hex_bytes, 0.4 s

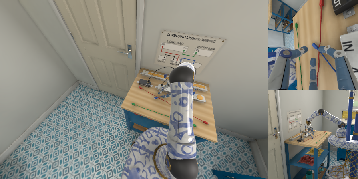R 220 605 409, -68 69 -25, 65 73 23, 36, tips 0 -26 147, 23 13 147, -22 13 146. Base. Camera 660, 0 80 60, 100 0 0

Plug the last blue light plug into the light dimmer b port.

7FF7679397E681081BDB08008227ED7CF7E07E782B7E07E7800800800
